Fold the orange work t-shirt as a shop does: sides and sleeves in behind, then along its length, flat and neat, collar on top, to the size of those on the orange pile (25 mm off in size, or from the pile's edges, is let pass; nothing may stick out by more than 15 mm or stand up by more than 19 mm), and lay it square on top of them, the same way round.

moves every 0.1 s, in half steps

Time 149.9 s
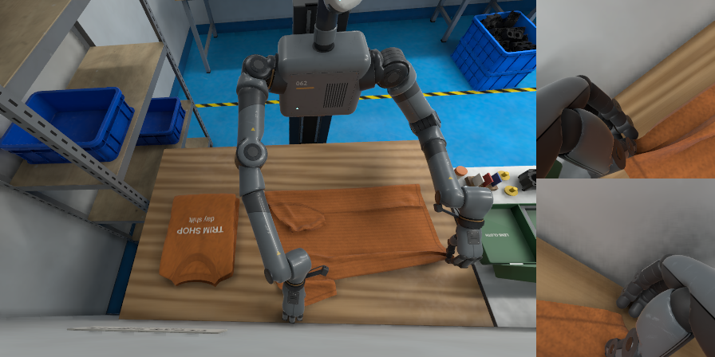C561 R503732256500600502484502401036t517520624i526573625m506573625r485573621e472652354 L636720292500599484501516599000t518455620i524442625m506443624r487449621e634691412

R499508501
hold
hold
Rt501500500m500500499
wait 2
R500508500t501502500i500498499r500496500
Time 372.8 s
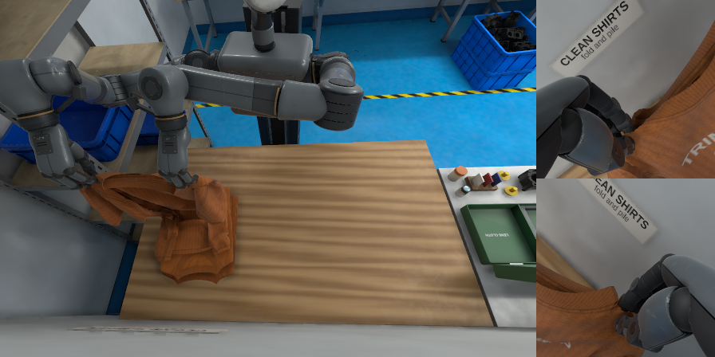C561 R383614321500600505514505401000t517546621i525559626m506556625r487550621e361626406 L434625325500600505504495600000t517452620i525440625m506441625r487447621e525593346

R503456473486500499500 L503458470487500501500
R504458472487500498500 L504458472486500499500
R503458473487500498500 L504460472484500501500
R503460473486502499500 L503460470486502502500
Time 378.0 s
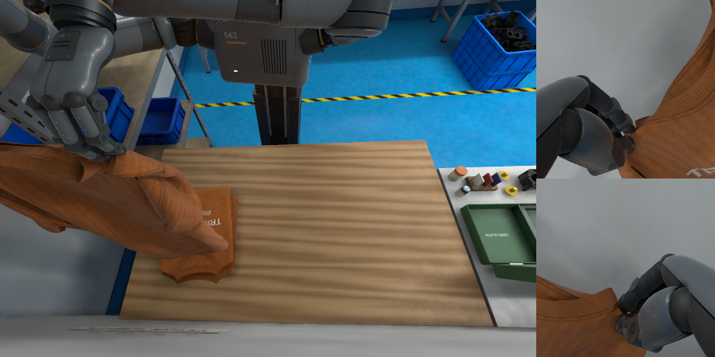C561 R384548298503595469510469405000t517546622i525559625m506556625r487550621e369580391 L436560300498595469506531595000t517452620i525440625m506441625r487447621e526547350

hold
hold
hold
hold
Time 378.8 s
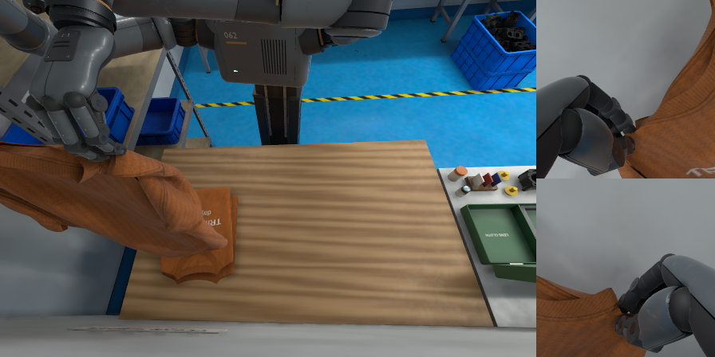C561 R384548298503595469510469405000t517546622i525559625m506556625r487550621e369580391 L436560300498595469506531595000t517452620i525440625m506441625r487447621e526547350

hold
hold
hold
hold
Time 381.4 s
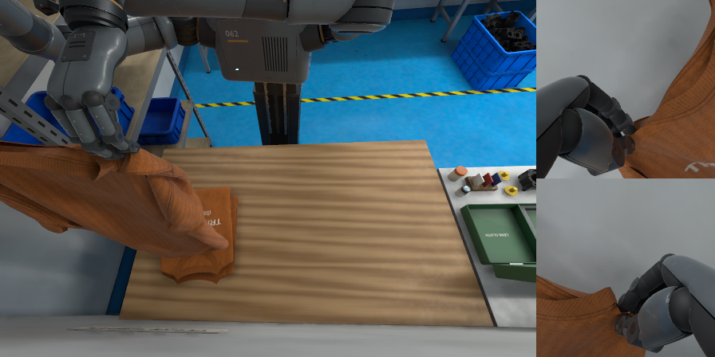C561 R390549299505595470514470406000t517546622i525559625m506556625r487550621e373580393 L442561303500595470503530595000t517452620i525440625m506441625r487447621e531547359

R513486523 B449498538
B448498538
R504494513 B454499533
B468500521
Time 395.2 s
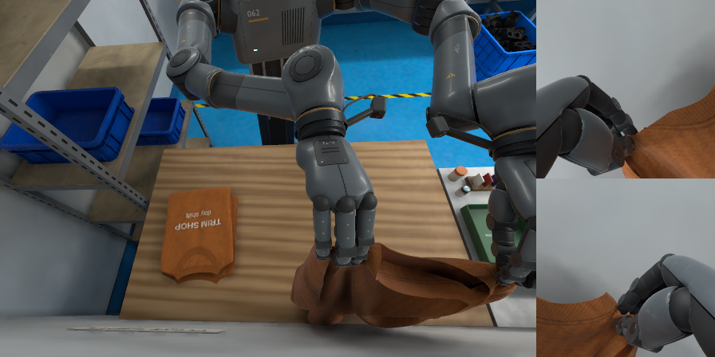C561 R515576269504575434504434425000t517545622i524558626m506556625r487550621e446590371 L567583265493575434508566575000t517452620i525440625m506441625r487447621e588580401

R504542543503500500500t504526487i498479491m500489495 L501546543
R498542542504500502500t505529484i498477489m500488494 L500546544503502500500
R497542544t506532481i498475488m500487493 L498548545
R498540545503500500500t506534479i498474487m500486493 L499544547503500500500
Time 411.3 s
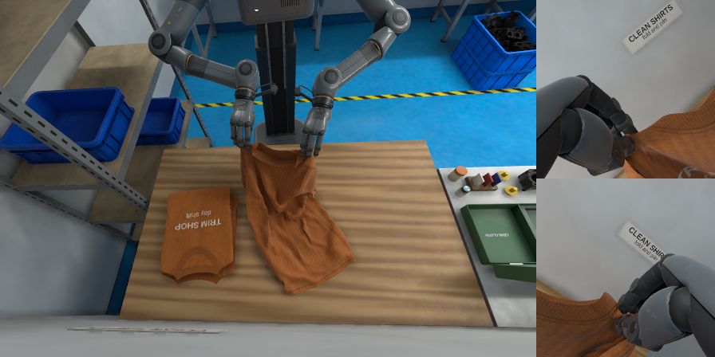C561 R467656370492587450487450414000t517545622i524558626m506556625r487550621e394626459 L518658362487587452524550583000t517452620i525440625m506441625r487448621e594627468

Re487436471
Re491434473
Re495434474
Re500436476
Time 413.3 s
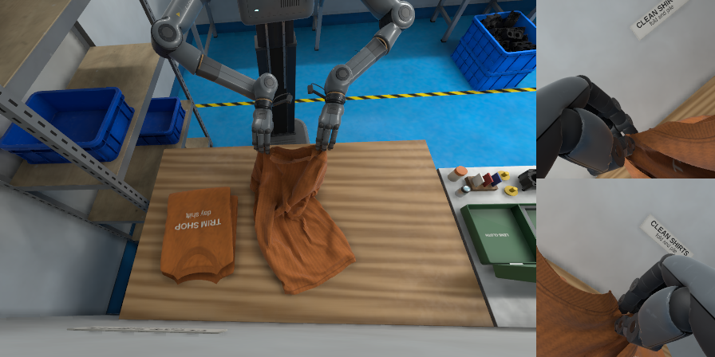C561 R482677380494587451489451414000t517545622i524558626m506556625r487550621e407609443 L532666373489586451520550584000t517452620i525440625m506441625r487448621e602631482

R539536524501494499500e527526494 L532516523500498500500
R539536524503492500500 L533518521500496500500
R540536526503492500500 L536520521
R541534524503494500500 L534518523500498500500
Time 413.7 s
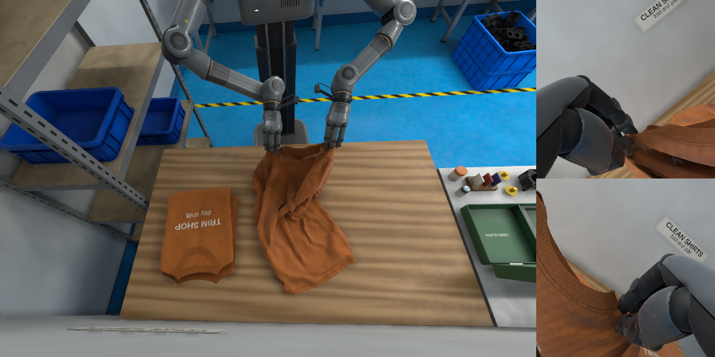C561 R491685385497588452493452412000t517545622i524558626m506556626r487550621e413615442 L539670378490586451518550584000t517452620i525440625m506441625r487448621e606631489

R544536527503492500500 L536518524500496500500e517496533
R544536527503492500500 L537518523
R546536526501494499500e540524499 L537518523501498501500
R546536526501494499500e541524500 L536520524501498501500
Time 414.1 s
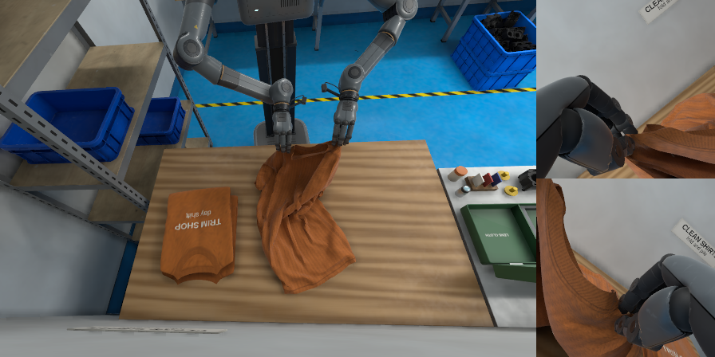C561 R501694391499589454497454411000t517546622i524558626m506556626r487550621e420621441 L547675384490587451516550585000t517452620i525440625m506441625r487448621e609631496

R546538526503494500500e541526503 L537522523500496500500
R546538526503496500500e542530505 L537522523
R546536526503496500500e544530506 L536520524500498500500
R547536528503496500500e545530510 L536520524500496500500
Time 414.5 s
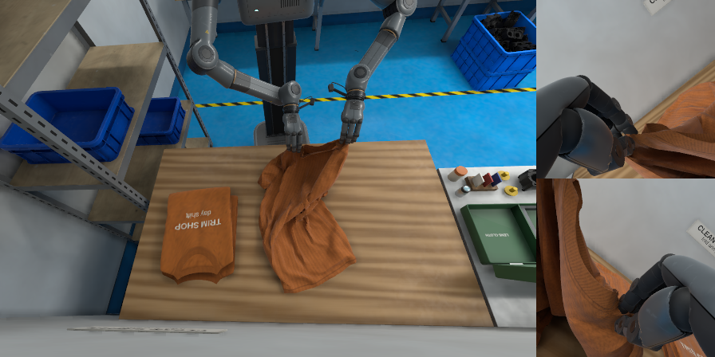C561 R511702397500590455501455410000t517546622i524558626m506556626r487550621e430628442 L555679389491587451515550585000t517452620i525440625m506441625r487448621e611632505

R546536526503498500500e545528513 L536520524
R546536526503498500500e546526515 L537520523500498500500
R547536525503496500500t503517493i499484494e545526516 L536520521500498500500
R547536525503496500500t502515493i499485494e543526517 L533520521
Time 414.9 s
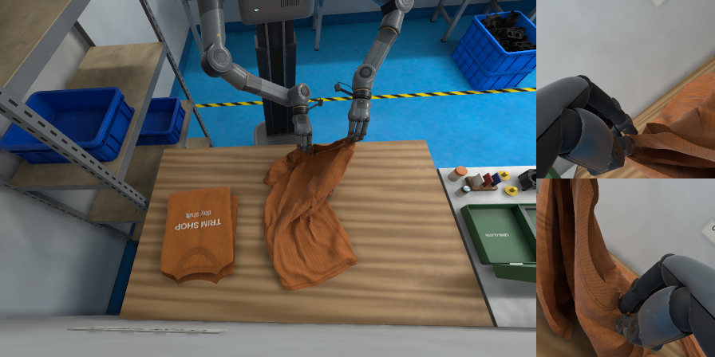C561 R522710402501590457503457410000t517546622i525559626m506556626r487550621e440634446 L563684394492587451513550586000t517452620i525440625m506441625r487448621e611633513

R543534523503498500500e544524519 L533520521500498500500
R543532523503498500500e543520520 L532518520500496500500
R543530523501498499500t502515494e543520523 L530518518
R542530522501498499500e543518526 L530518518500498500500
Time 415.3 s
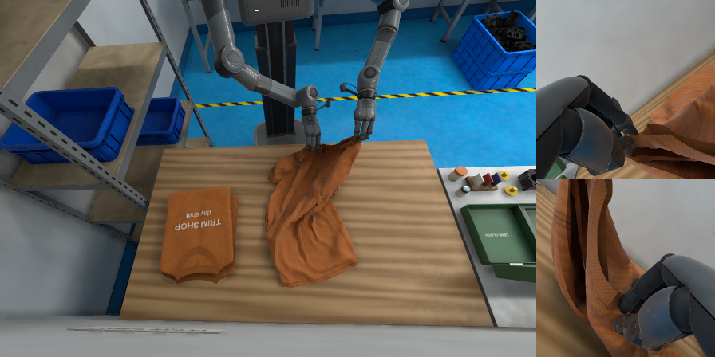C561 R530717407502591459503459409000t517545622i524558626m506556625r487550621e450639450 L569688398493587451512550586000t517452620i525440625m506441625r487448621e610635520

R540528520503498500500 L530518518
R539528522503498500500t503517493i499484494 L528516518499498501500
R536526519503498500500t502515493i499485494e542508522 L526516517
R535524517503498500500m500492496e543504520 L525514515499498499500
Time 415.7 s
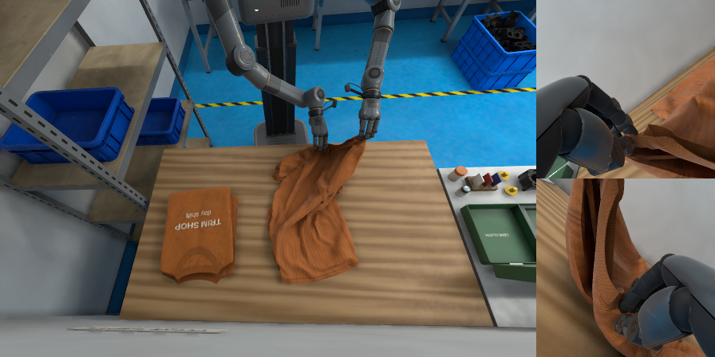C561 R539723411502592461505461408000t517546622i525559626m506556626r487550621e460642456 L575692402493586450511550586000t517452620i525440625m506441625r487448621e606639527

R533522516 L522512512
R530520515503500500500 L522512512500498500500
R529518514t502515494 L519512512
R525516512 L517510509
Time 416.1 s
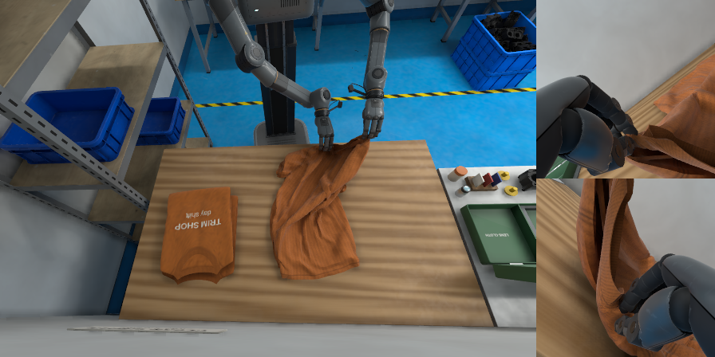C561 R546728415502593462505462408000t517546622i525558626m506556625r487550621e468644463 L580695405494586450510550586000t517452620i525440625m506441625r487448621e602643532

R515510508501498499500 L510506507
hold
R497500500500500500500
hold
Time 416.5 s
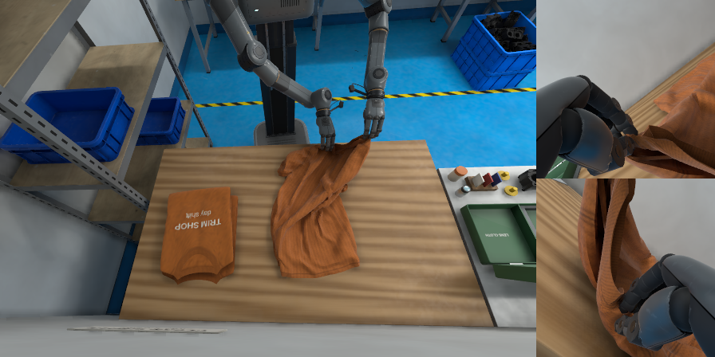C561 R547729415503593463505462407000t517546622i525559626m506556626r487550621e470645465 L581696405494586450510550586000t517452620i525440625m506441625r487448621e601643533

R500500500
hold
hold
R499500501t502514494
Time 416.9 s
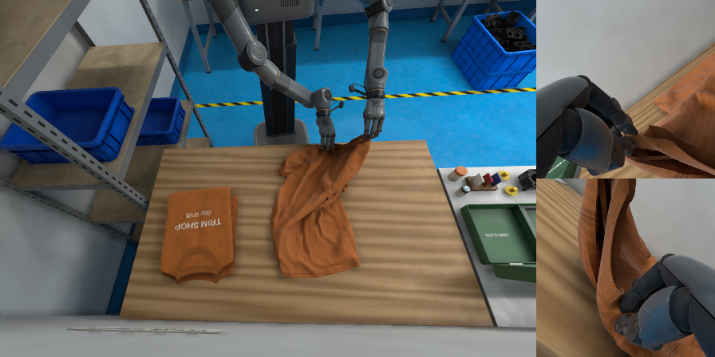C561 R548729415503593462505462407000t517546622i525559626m506556626r487550621e470645465 L581696405494586450510550586000t517452620i525440625m506441625r487448621e601643533

R497498500501500501500t502510496i499488496m500494497r500501500
R494496500t501497500i500497498m500501498r499508500e490504498
R494492500503500500500t500493501i500497499m500500499r499507500e483506496
R491488502504500502500t500486501i500503499m500506499r499508500e479504492
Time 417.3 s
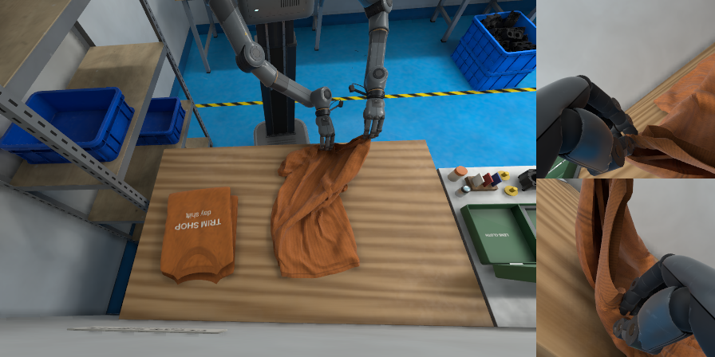C561 R547728415502593464505464407001t517540623i524558625m506557624r487556621e468645465 L581696405494586450510550586000t517452620i525440625m506441625r487448621e601643533

R493482504504500502500t500490501i500501499m500503500r500504500e476502489
R488478505504502499500t500488500i501507499m500507500r499508500e472506490 L500500500
R487474507504502499500t500496500i500503500m500502500r500504500e466510493
R483474505506502500500t500494500i501507500m500507500r499508500
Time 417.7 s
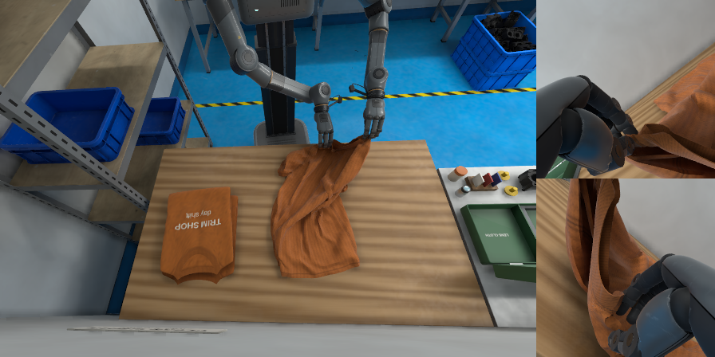C561 R544723417502595468505468405018t517529623i525563624m506563624r486563621e462646462 L581696405494586450510550586000t517452620i525440625m506441625r487448621e601643533

R481474506506504500500t500498500i500503500m500503500r500504500
R478474506506504500500t500493500i501508500m500508500r499508500
R476476506506504500500t500497500i500503500m500503500r500503500
R473476506507504502500t500493500i501507500m500507500r499507500
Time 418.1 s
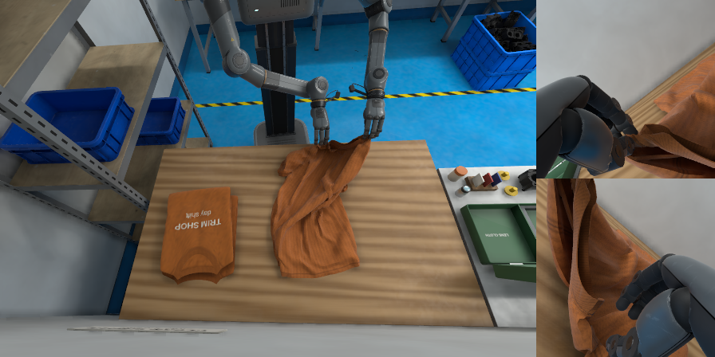C561 R539717418501596472502472404029t517524623i526570624m506570624r485570621e454646459 L581696405494586450510550586000t517452620i525440625m506441625r487448621e601643533

R471478507507504502500t500497500i500502500m500502500r500502500
R471478507506506500500t500493500i501506500m500506500r499506500
R470480506508506500500t500497500i500502500m500502500r500502500
R469482507508506500500t500495500i500505500m500505500r500505500
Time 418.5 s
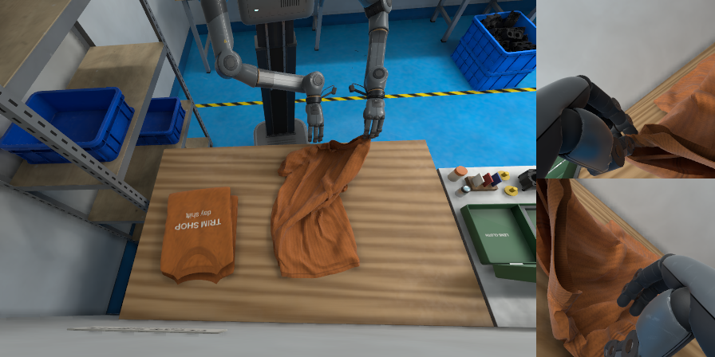C561 R532712420500597478498478403040t517518623i526575624m506575624r485575621e447646457 L581696405494586450510550586000t517452620i525440625m506441625r487448621e601643533

R467484506506506500500t500498500i500502500m500502500r500502500e469494490
R469486504506506500500t500497500i500504500m500504500r500503500
R469488504508506500500t500498500r500502500
R469490504508506500500t500497500r500502500
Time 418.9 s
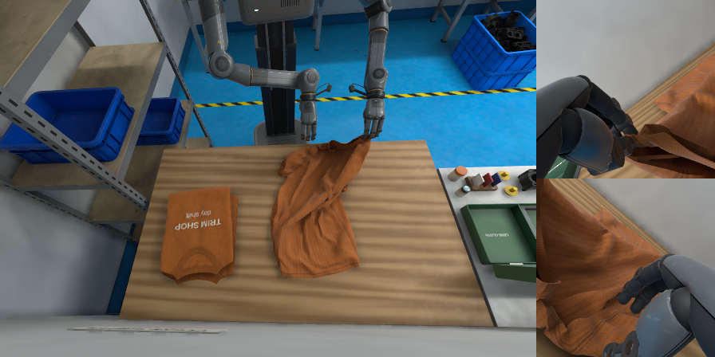C561 R525710421499599483494483402047t517515623i526579624m506579625r485578621e440645456 L581696405494586450510550586000t517452620i525440625m506441625r487448621e601643533

R473490503506504500500i500501500m500501500r500502500
R476494503504504499500m500501500
R479496503503504500500
R487498501
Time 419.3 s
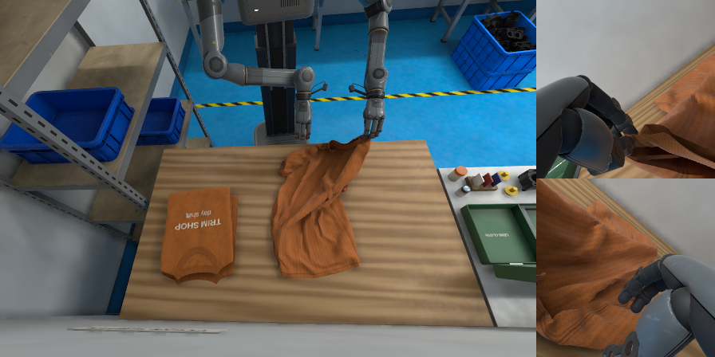C561 R520708422499599486491486401050t517514623i527579624m506580625r484580621e435645456 L581696405494586450510550586000t517452620i525440625m506441625r487448621e601643533

R494500500501502501500
R500500500
hold
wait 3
R500502500
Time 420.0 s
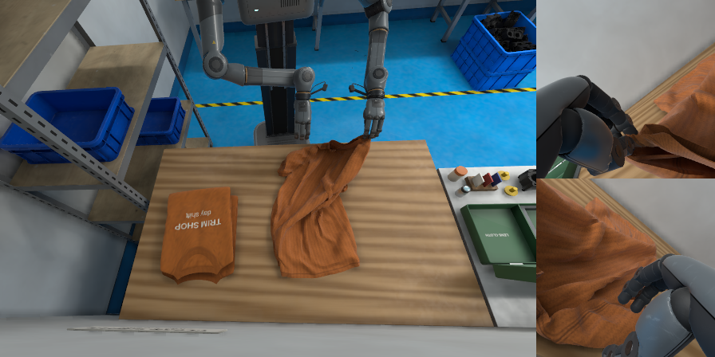C561 R520708422498599486490486401050t517514623i527579624m506580625r484580621e435645456 L581696405494586450510550586000t517452620i525440625m506441625r487448621e601643533

hold
R500500500
hold
hold
R500504497501496499500t500501500m500499500r500499500
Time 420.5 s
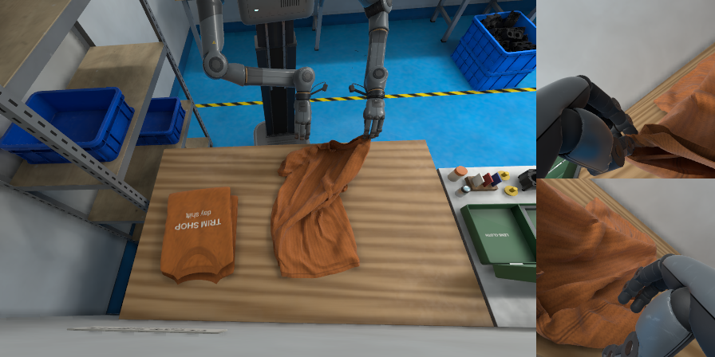C561 R520708422499599486491486401050t517514623i527579624m506580625r484580621e435645456 L581696405494586450510550586000t517452620i525440625m506441625r487448621e601643533

R500508494504490499500m500499500
R502512493504488499500t500505500i500498500
R503512492504486499500t500502500m500498500r500499500
R502516490506484500500t500504500i500498500e492488488
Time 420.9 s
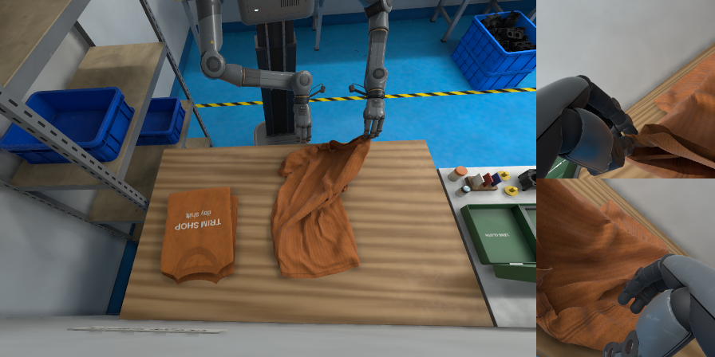C561 R521711420500599490500490401045t517517623i526578624m506578625r485579621e433644455 L581696405494586450510550586000t517452620i525440625m506441625r487448621e601643533

R502518490506484500500t500500501m500498500r500498500e493486487
R502520490504486499500t500503500i500499500
R503522492506486500500t500499500i500501500
R503524492506484500500i500499500
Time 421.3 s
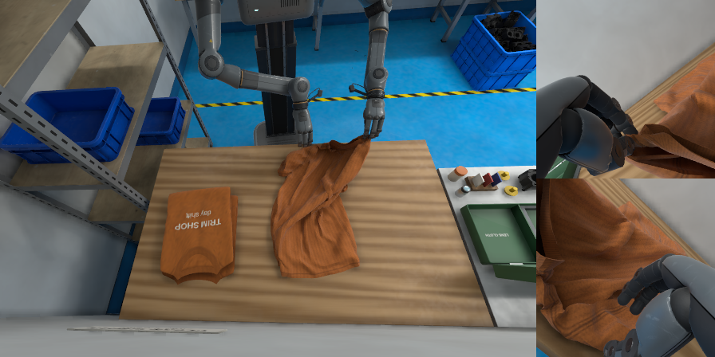C561 R522716418501600494512494401043t517518623i526577624m506577625r485577621e432642453 L581696405494586450510550586000t517452620i525440625m506441625r487448621e601643533

R503526492506486500500t500499500m500499500r500499500
R502526490504488502500
R503526492503488500500t500501500i500499500m500499500r500499500
R502528493503490500500t500504500i500498500m500499500
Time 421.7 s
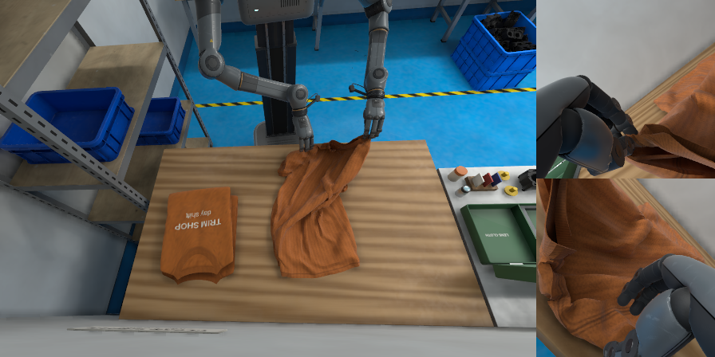C561 R522722416501600497521497402042t517518623i526576624m506576624r485576621e432642453 L581696405494586450510550586000t517452620i525440625m506441625r487448621e601643533

R502528493504490499500t500501500i500499500r500499500
R500526494503492500500t500504500i500498500m500499500
R500524494503494500500t500499500i500500501e509498498
R502522496503496500500
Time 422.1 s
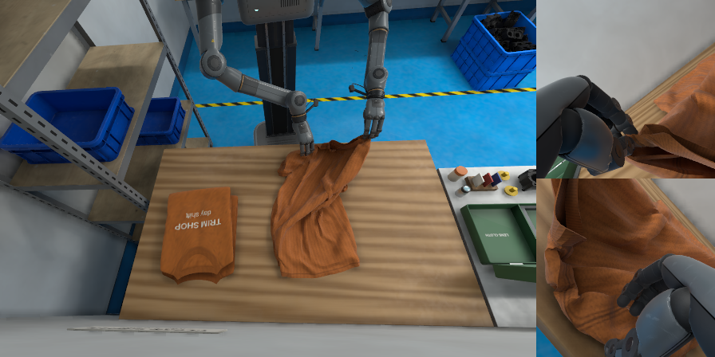C561 R522728415500600500527500404039t517520624i526575625m506575624r485576621e434642453 L581696405494586450510550586000t517452620i525440625m506441625r487448621e601643533

R502518496501496501500i500501500
R500512500
hold
hold
hold
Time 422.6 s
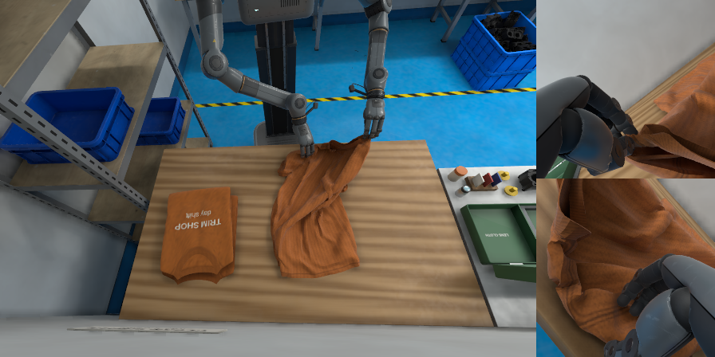C561 R522730415500600500528500404040t517518624i526575625m506575624r485576621e435642453 L581696405494586450510550586000t517452620i525440625m506441625r487448621e601643533

R500500500
R500504500500500497500
R501508501
R500508500500500500500
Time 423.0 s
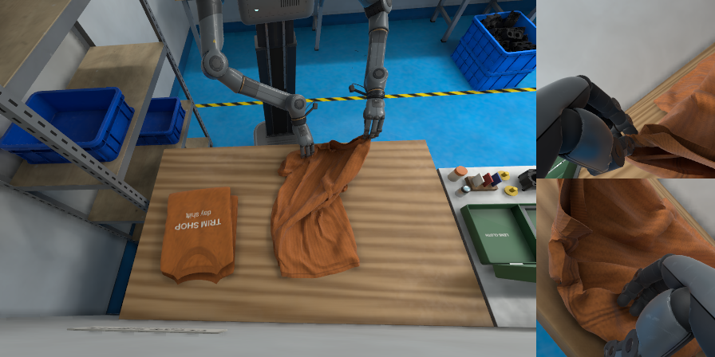C561 R523731415501600500528500404040t517518624i526575625m506575624r485576621e435643454 L581696405494586450510550586000t517452620i525440625m506441625r487448621e601643533

R500508500
R500508500
R500506500
R499506501
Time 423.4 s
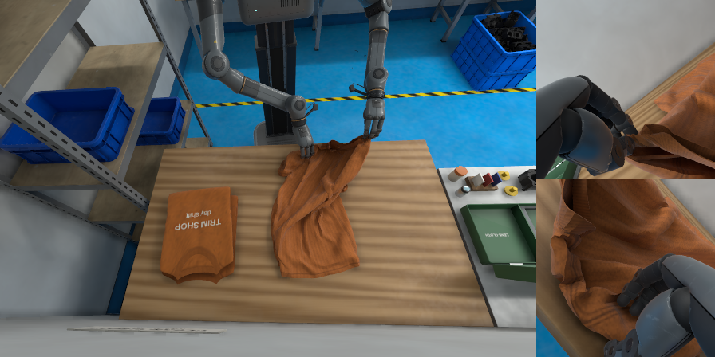C561 R523733415501600500528500404040t517518624i526575625m506575624r485576621e436644454 L581696405494586450510550586000t517452620i525440625m506441625r487448621e601643533

R499506501
R500508500
hold
R500500500
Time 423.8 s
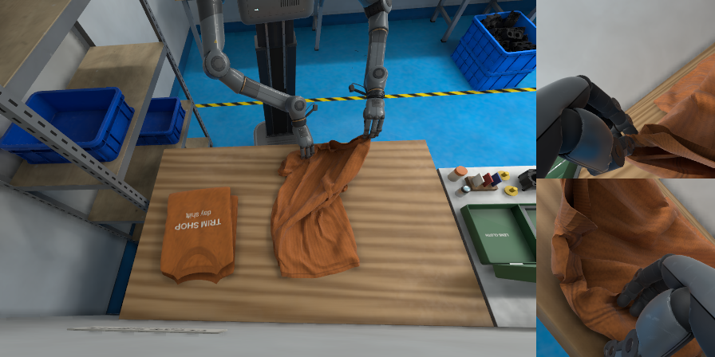C561 R523733415501600500528499404040t517518624i526575624m506574624r485576621e436644455 L581696405494586450510550586000t517452620i525440625m506441625r487448621e601643533

Rm500501501
hold
R499500501m500502500
Rm500502500
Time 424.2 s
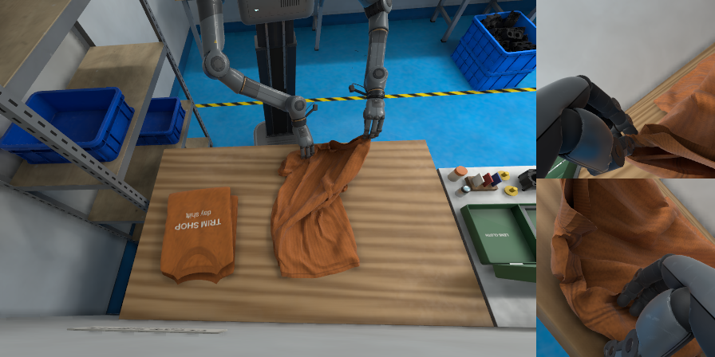C561 R523733415501600500528500404041t517518624i526575625m506575624r485576621e436644455 L581696405494586450510550586000t517452620i525440625m506441625r487448621e601643533

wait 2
Ri500499501m500501501
Rt500502500i500498500m500498500r500498500
R500502497t500506500i500497500m500499500r500494500
R500504497t501516497i499492498m500496499
R502504496t500501500i500499500m500499500r500497500
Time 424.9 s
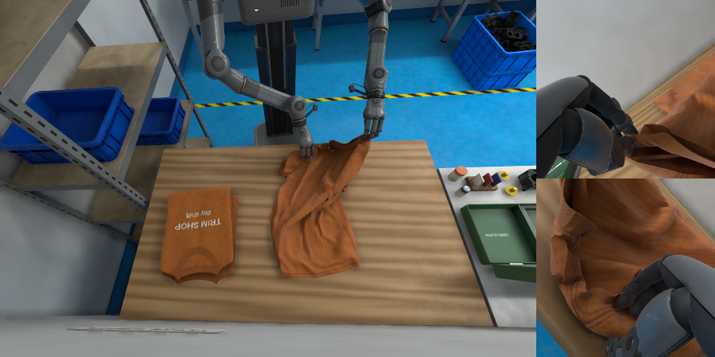C561 R523733414501600500528500404035t517522623i526573625m506574624r485572621e436644455 L581696405494586450510550586000t517452620i525440625m506441625r487448621e601643533

R502504496t501512497i499492498m500495499r500496500
R500504497t502522493i499486497m500492499
R502504496t504533486i498480494m500489497r500497500
Rt503526488i499483494m500490497r500496500
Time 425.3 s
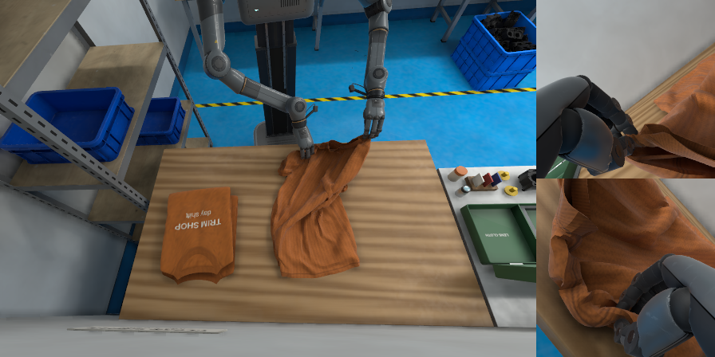C561 R523733413500600500528500404002t518545618i525560622m506565622r486567621e437644455 L581696405494586450510550586000t517452620i525440625m506441625r487448621e601643533

R503502497t502514494i499488497m500493499r500495500
R502504496t502511496i499489497r500495500
R502504496r500496500
R500504494t501510496i499490497m500495499r500496500
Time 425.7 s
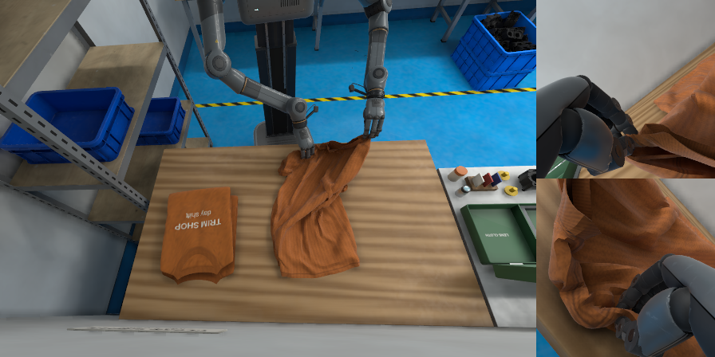C561 R523733413501600500528500404000t518545618i525560623m506561623r486562621e438644455 L581695406494586450510550586000t517452620i525440625m506441625r487448621e601643533

R500504494t501510497r500496500
R500506494t501511496i499489497
R500506494t502515493i499486495m500494498
R500504494t503520491i499484494m500493498r500499499
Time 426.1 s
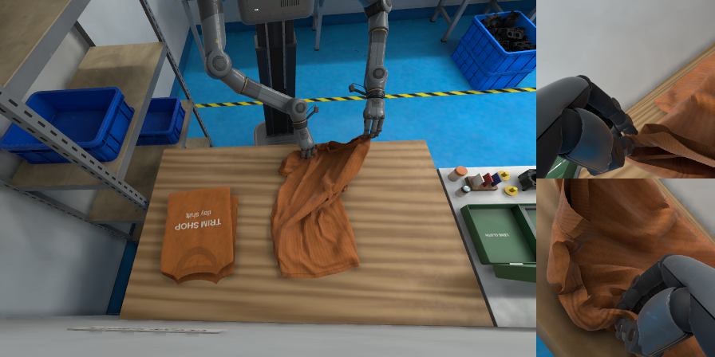C561 R524733412501600500528500404000t518544619i525559623m506560623r486558621e438644454 L581695406494586450510550586000t517452620i525440625m506441625r487448621e601643533

R500504492t503523488i499482493m500491497r500499499
R500504492t504525486i498480491m500491496r500499500
R499506493t504526485i498479491m500490496r500498500
R500506492t504527485
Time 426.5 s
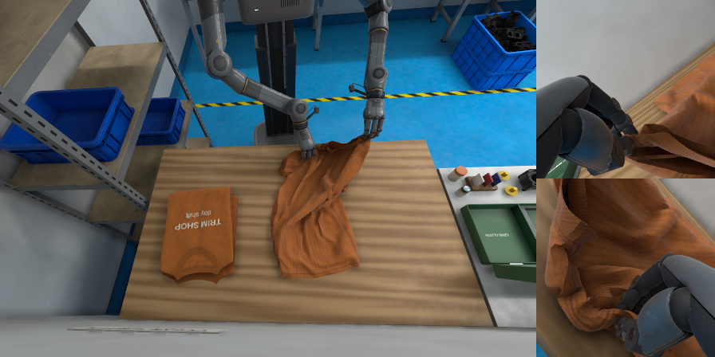C561 R524733411501600500528500404000t518544619i525559624m506560623r487557621e438644454 L581696405494586450510550586000t517452620i525440625m506441625r487448621e601643533

R500504492i498478491m500489496
Rr500499500
Rt505528484i498478490r500499500
Ri498478490m500489495r500498500
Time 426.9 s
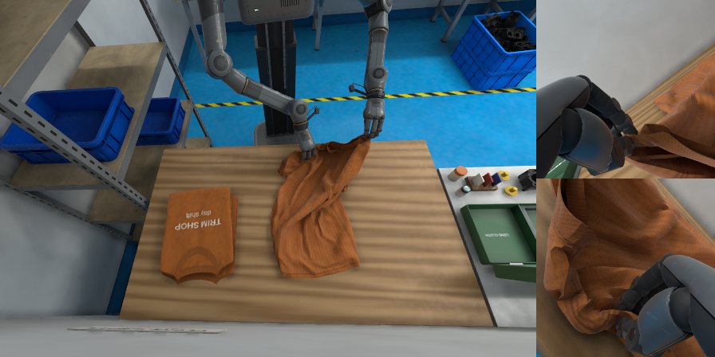C561 R524733410501600500528500404000t517544620i525558624m506559624r487555621e439644454 L581696405494586450510550586000t517452620i525440625m506441625r487448621e601643533

hold
hold
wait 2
R500494497497502500500 L506492495
R500482497496502501500 L512482492501498499500
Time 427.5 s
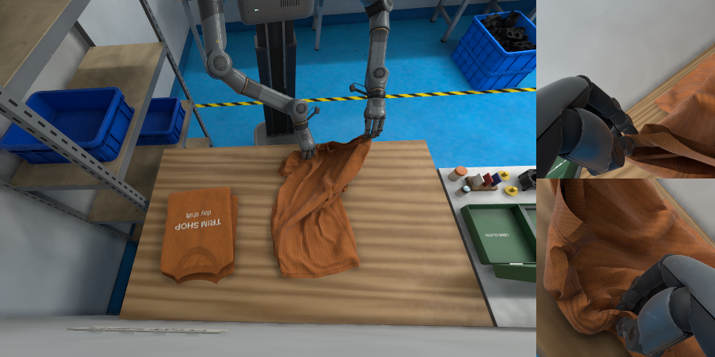C561 R524733410501600499528499404000t517545620i525559624m506559624r487554621e439644454 L582695405494586450510550586000t517452620i525440625m506441625r487448621e601643533

R502474496494502500500i498477490m500488495 L516476491
R503468494493504498500t505529484 L519474491500496500500
R503466497493504498500 L522470491500496500500
R504462496493504498500t505529483i498476489r500499500 L525468488500496500500
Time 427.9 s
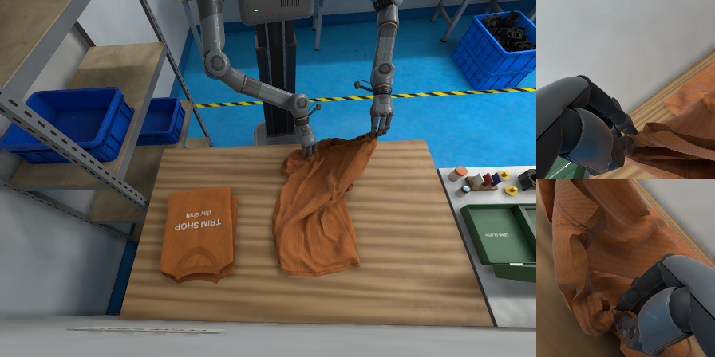C561 R525725409502600494525494403000t517545620i525559625m506559624r487554621e437643453 L587688402496587450508550586000t517452620i525440625m506441625r487448621e608636530

R507462493492504497500t505529483m500487494e496490490 L526470484500496500500
R507462493490504498500 L528472483500496500500
R507460490492504500500r500499500 L530470483500496500500
R509458489493504498500 L530466483500494500500
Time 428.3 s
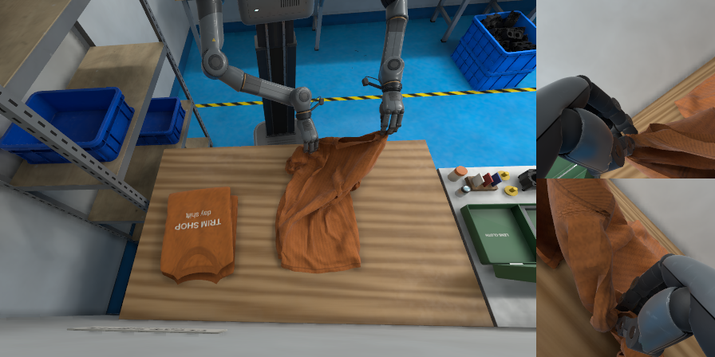C561 R527716407503599487522487403000t517545620i525559625m506559625r487552621e436641452 L593681399497587450505550586000t517452620i525440625m506441625r487448621e612630527

R512458489492502497500 L533466483500494500500
R513456488490502498500 L535468482499496499500
R515458484492504500500e510486488 L535468479499494499500
R516458482492502500500e512484486 L535468479500494500500
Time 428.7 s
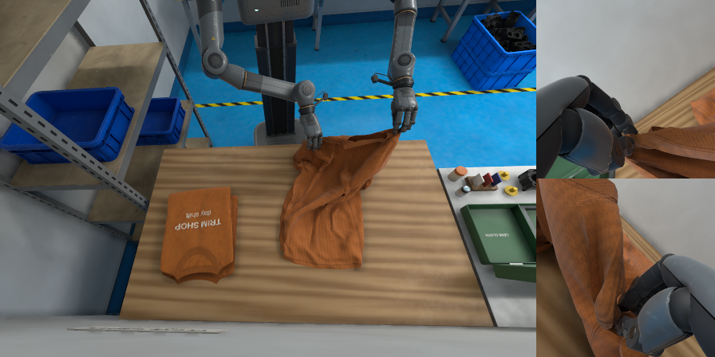C561 R530707403504598481519480404000t517545620i525559625m506559625r487552621e437639450 L600674394499586450501550586000t517452620i525440625m506441625r487448621e616623524

R519456480490502498500e512486489 L536468478500494500500
R519458480492502497500e513488491 L536468480500494500500
R519458477492504500500 L536470480499494499500
R519460477492502500500 L538470479499494499500
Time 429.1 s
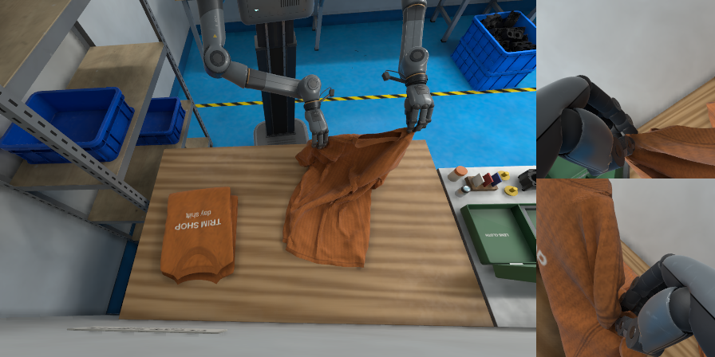C561 R533698399504597475518475405000t517545620i525559625m506559625r487552621e440636447 L608668390501586449498551586000t517452620i525440625m506441625r487448621e619617520

R522462477493502498500 L536472478500494500500
R522462474493502498500 L536474478500494500500
R522464474492502500500 L535476479499494499500
R524466476493500498500 L533476480497494500500
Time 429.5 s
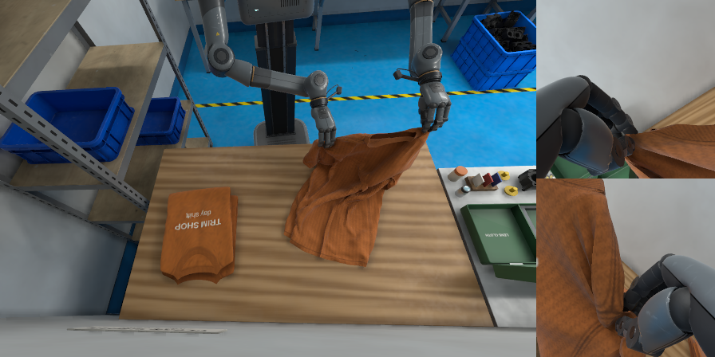C561 R539689392505595469516469406000t517545620i525559625m506559625r487552621e444634446 L617661385504586449494551586000t517452620i525440625m506441625r487448621e620612516

R524468476493500498500e523482490 L531480480497494500500
R522472477493500498500 L529482481
R519474477494502500500 L529482481499496499500
R518476478496502498500 L528486483500494500500
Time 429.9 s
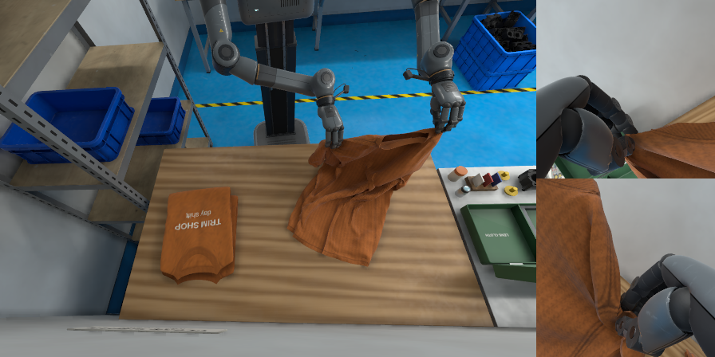C561 R544683387505593465515464408000t517545620i525559625m506559625r487552621e449630444 L623658380506585448491552585000t517452620i525440625m506441625r487448621e620611513

R518480481496500498500 L523488487
R514484482 L520488490499496499500
R509488489 L510492493
L503498497
